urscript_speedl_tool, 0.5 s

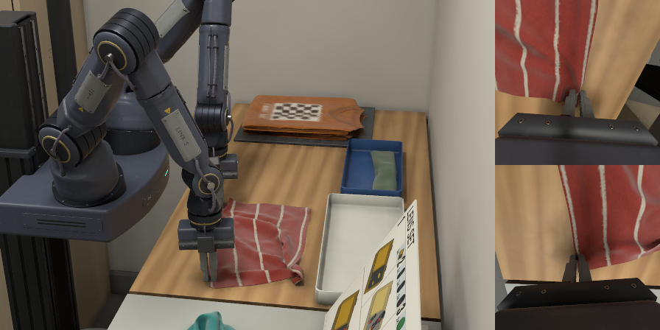R -90 879 1393, 3 100 -1, 100 -3 -1, 5. L -88 879 1720, 3 100 0, -100 3 1, 8. Base. Camera 893, -1 41 91, 100 1 0

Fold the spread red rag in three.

speedl(in_tool([0.009, -0.036, -0.008, 0.02, 0.01, 0.08]), a=5) # right
rq_move(255) # right
speedl(in_tool([-0.009, 0.008, -0.008, -0.01, 0.01, 0.07]), a=5) # left
rq_move(254) # left
set_base([0.000, 0.000, 0.000])
